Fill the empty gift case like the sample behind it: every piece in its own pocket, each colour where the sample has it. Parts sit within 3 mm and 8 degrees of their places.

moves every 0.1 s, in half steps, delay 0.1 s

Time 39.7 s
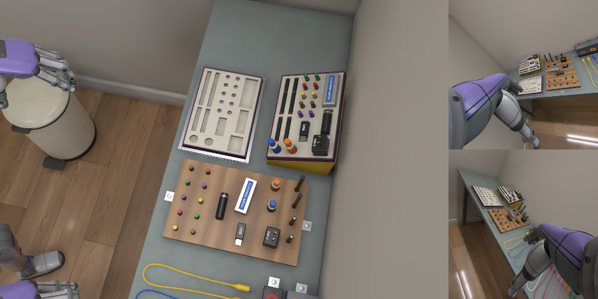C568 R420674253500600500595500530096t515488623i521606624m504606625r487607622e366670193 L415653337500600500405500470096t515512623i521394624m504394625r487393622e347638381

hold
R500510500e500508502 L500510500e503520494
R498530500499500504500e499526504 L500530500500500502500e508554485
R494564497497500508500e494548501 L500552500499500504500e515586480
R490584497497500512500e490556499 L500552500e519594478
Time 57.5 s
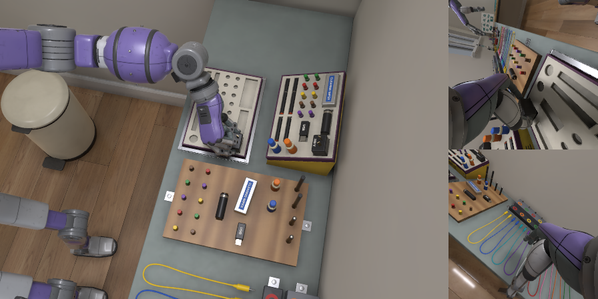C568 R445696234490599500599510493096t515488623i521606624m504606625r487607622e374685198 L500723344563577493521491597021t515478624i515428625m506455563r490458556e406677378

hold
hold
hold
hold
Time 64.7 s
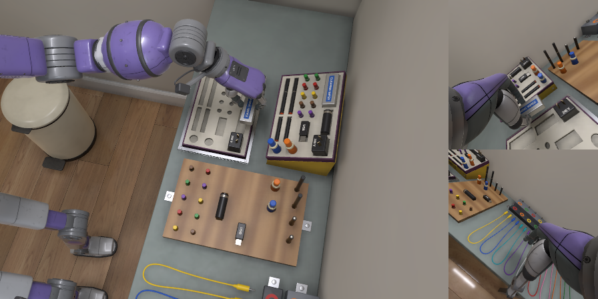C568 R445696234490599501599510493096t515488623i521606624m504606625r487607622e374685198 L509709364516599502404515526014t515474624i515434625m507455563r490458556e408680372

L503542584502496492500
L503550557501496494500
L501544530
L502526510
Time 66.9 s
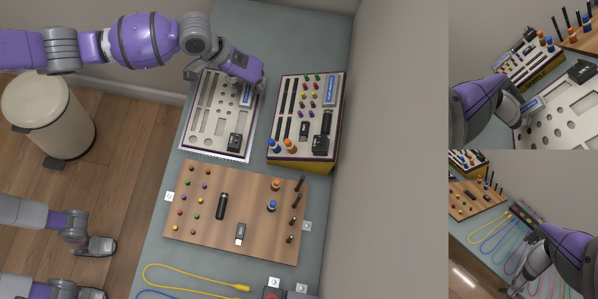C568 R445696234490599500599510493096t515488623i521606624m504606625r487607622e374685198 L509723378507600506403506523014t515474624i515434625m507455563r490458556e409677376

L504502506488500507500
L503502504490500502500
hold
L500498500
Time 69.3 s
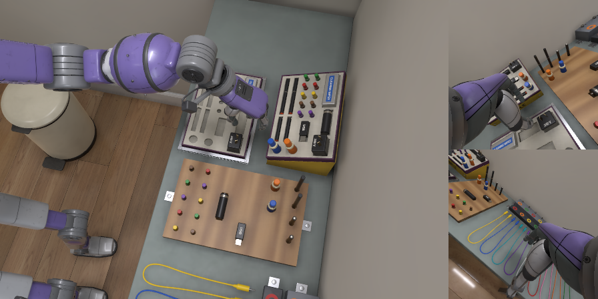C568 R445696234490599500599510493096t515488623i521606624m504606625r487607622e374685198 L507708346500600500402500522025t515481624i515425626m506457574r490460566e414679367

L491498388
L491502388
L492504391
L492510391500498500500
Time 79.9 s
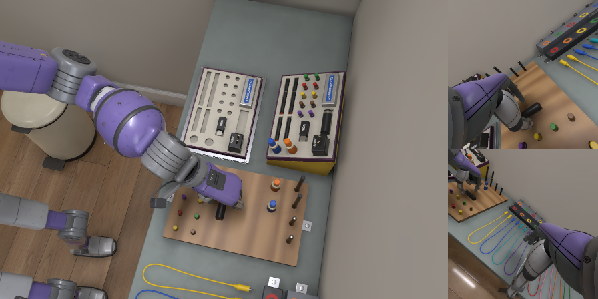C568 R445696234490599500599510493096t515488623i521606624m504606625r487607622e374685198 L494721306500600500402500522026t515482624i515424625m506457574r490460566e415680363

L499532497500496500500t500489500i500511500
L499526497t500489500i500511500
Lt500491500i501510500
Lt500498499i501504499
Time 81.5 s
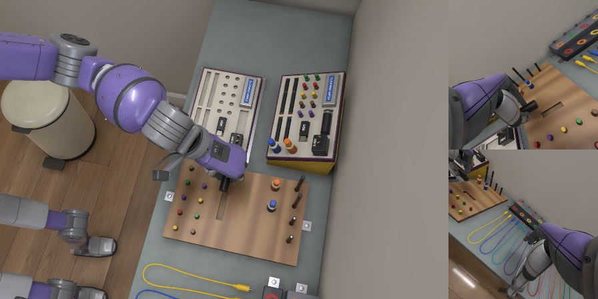C568 R445696234490599501599510493096t515488623i521606624m504606625r487607622e374685198 L497708319501600503402500520005t515468623i516440625m507457565r490459558e416675371

L525492602e489466555
L525506602504500500500m500499499r500499499
L525516602505500498500
L523534594505500498500
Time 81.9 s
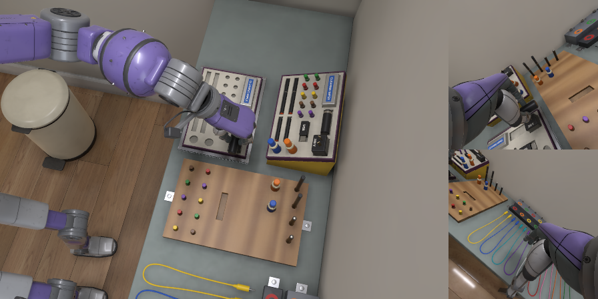C568 R445696234490599501599510493096t515488623i521606624m504606625r487607622e374685198 L501706340501600506402500520006t515468624i516440625m507455563r490458557e414669381

L519548583505500498500
L514558558
L508558533503500499500
L503546513
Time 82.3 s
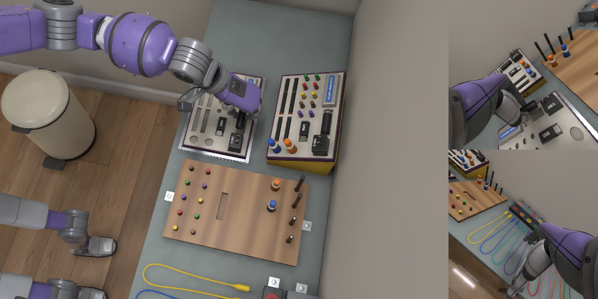C568 R445696234490599500599510493096t515488623i521606624m504606625r487607622e374685198 L505714357502600510402500520006t515468624i516440625m507455563r490458556e411667385

L500526504
L500512500
hold
hold
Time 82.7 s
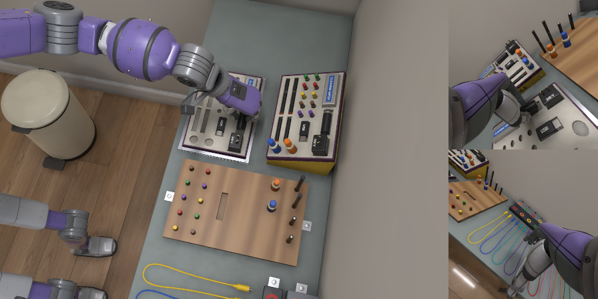C568 R445696234490599500599510493096t515488623i521606624m504606625r487607622e374685198 L506721359502599510402500520006t515468624i516440625m507455563r490458556e411669384

hold
hold
L498508499500502500500
L499516497500504500500
L498514495
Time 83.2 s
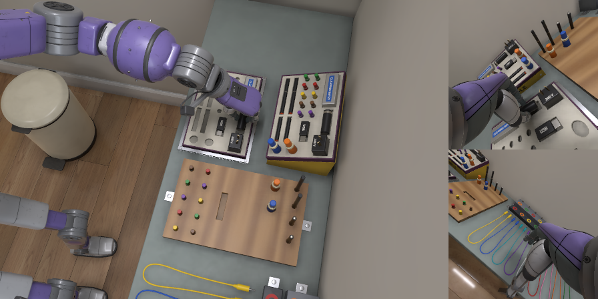C568 R445696234490599500599510493096t515488623i521606624m504606625r487607622e374685198 L506722359502599510402500521006t515468624i516440625m507455563r490458556e411669384

L501506494
L499502497495500502500
L501502503490500502500
hold
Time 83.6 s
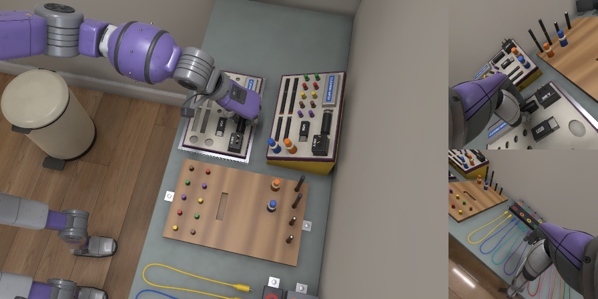C568 R445696234490599500599510493096t515488623i521606624m504606625r487607622e374685198 L505724358501600508402500522006t515468624i516440625m507455563r490458556e411669383

hold
hold
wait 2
L499500502497500501500t501494498i501506498
L499500502495500502500t501500500i500501500
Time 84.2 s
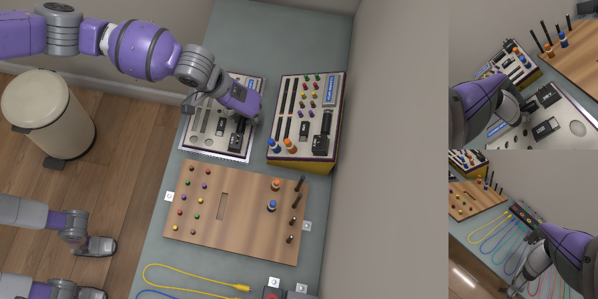C568 R445696234490599500599510493096t515488623i521606624m504606625r487607622e374685198 L506724358502600506403500522006t515468624i516440625m507455563r490458556e411669383

Lt500501500i500499500
Lt500501500i500498500
Lt500502500i500498500
L501498498t500503500i500497500
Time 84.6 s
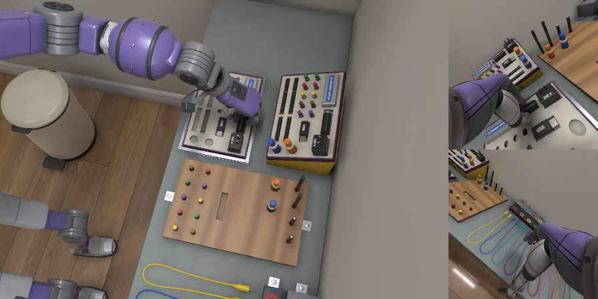C568 R445696234490599500599510493096t515488623i521606624m504606625r487607622e374685198 L505724358501600504402500522009t515470624i516438625m507455563r490458556e410669384

L501488498503500499500i500497500m500500502r500501503
L500474496505500498500i500497500m500501507r500501505
L502454487513506497500t500501500i500497500m500501508r500500506
L506436474518514495500t500501500m500502505r500501506
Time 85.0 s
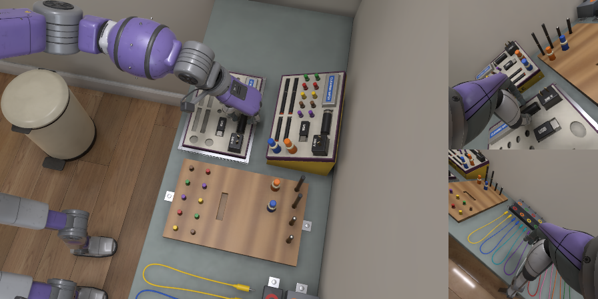C568 R445696234490599500599510493096t515488623i521606624m504606625r487607622e374685198 L505721358502600506403500522013t515473624i516434625m507456567r490459559e411669384

L513432451523520494500m499500502r500501505
L519438429527522491500m499500502
L525448410529524490500
L526462403528524489500m500500502r500500501
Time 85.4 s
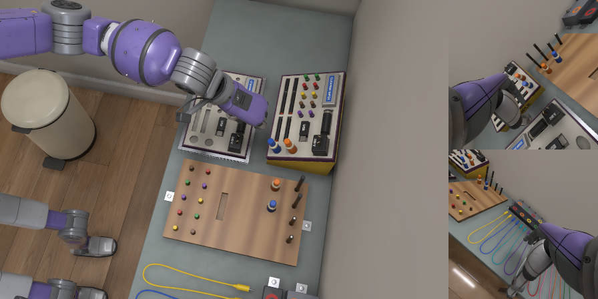C568 R445696234490599500599510493096t515488623i521606624m504606625r487607622e374685198 L508709349508598520406500534014t515473624i516433625m506456570r490460565e416666382

L527474402527524486500m500500502
L527482402528522485500m500500502
L527488400526524484500m500500502
L527492395526524484500e539500435
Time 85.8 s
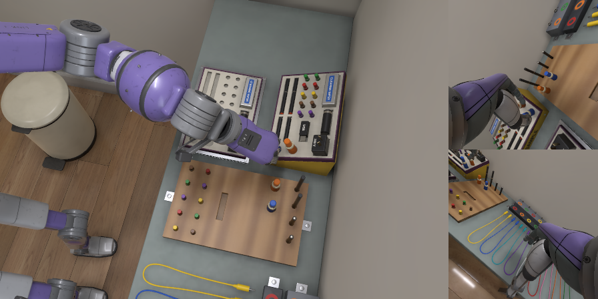C568 R445696234490599500599510493096t515488623i521606624m504606625r487607622e374685198 L515702328523589539414500551014t515473624i516432625m506457573r490460566e426667371

L527500397525524481500e533500434
L526506399523524480500e528502431
L526514399523524480500e520504427
L526522403522524478500e516504428
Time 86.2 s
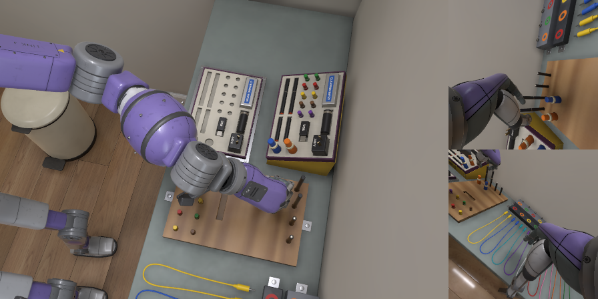C568 R445696234490599500599510493096t515488623i521606624m504606625r487607622e374685198 L522701307541578548424500565014t515473624i516432625m506457574r490460566e433667356

L525534405520524477500
L522546415520524478500
L516556436516520481500
L509560460512514486500
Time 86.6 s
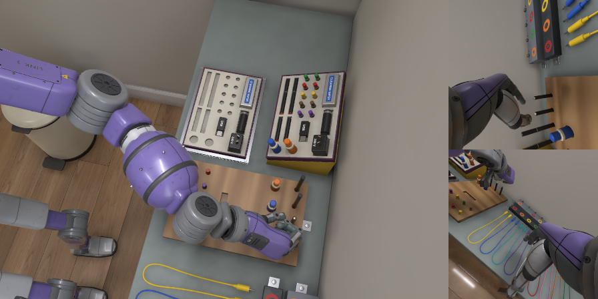C568 R445696234490599500599510493096t515488623i521606624m504606625r487607622e374685198 L528708289559562551435499576014t515473624i516432625m506457574r490460566e436668341

L504552484504508493500
L500538496
L499518502
L500508500500500500500
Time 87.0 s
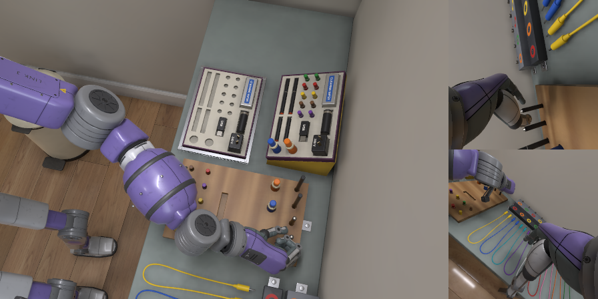C568 R445696234490599500599510493096t515488623i521606624m504606625r487607622e374685198 L529717285565557550439500579014t515473624i516432625m506457574r490460566e434671334

hold
L500500500
hold
hold
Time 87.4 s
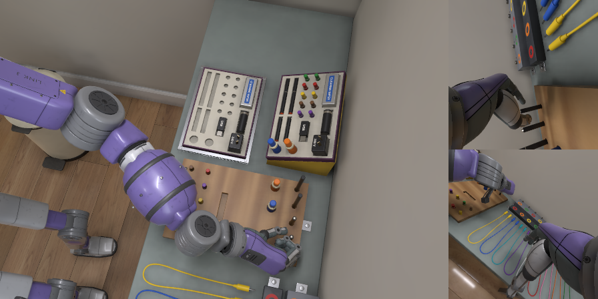C568 R445696234490599500599510493096t515488623i521606624m504606625r487607622e374685198 L529717285565557550439500579014t515473624i516432625m506457574r490460566e434671334

hold
L501502503t500499500
L503504504t500496500i499503500
hold
hold
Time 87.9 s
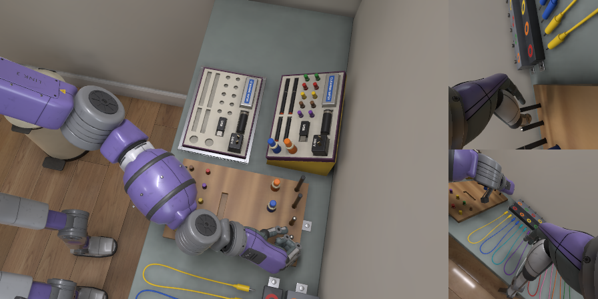C568 R445696234490599500599510493096t515488623i521606624m504606625r487607622e374685198 L529718286565557550439500579013t515472624i516433625m506457574r490460566e434671334

Lt500497500i500504500
hold
Lt500498500i500504500
Lt500497500i501504500
Li501504500
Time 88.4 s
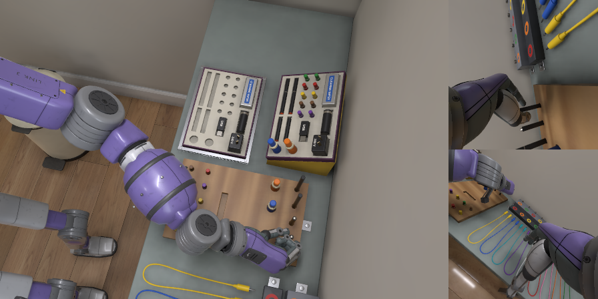C568 R445696234490599500599510493096t515488623i521606624m504606625r487607622e374685198 L529718286565557550439500579006t515468624i515438625m506457574r490460566e434671334

L499498502t500497500i501504500
L499486502t500497500i500504500
L498472504i500504500
L494456513495496506500t500497500i500504500
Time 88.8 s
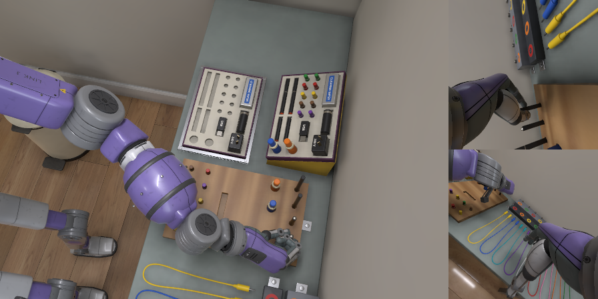C568 R445696234490599500599510493096t515488623i521606624m504606625r487607622e374685198 L529717286565557550439500579001t515465624i516442625m506456574r490460566e434671334

L486452529488490514500t500499499i500502499
L476456548482484522500t500494498i501506497m500500498r500500498
L469466563479482525500t501490497i502510496m500500497r500500497e498492568
L464474572477482524500
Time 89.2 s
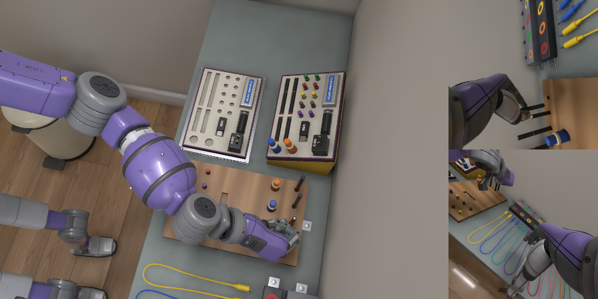C568 R445696234490599501599510493096t515488623i521606624m504606625r487607622e374685198 L526709291557566549434500576000t515465624i516444625m506456574r490460566e434670342

L465480574477482524500t501490497m500500497r500500497
L463486575476482526500m500500497r500500497
L463490575474482525500m500500497
L463494575473482522500m500500497r500500497
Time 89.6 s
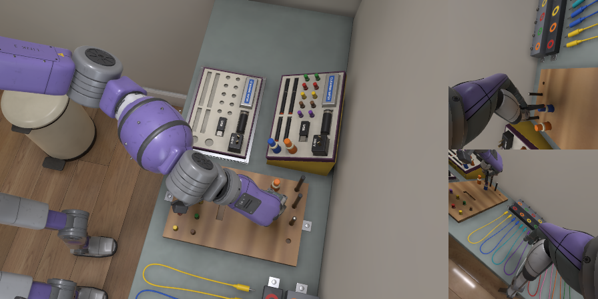C568 R445696234490599501599510493096t515488623i521606624m504606625r487607622e374685198 L517705306538582542426500567000t515463624i517444625m506456570r490459562e431669357

L464496576474482521500
L464498578474482521500m500500497r500499497
L462500577472482520500
L463502575472482520500m500500497r500499498
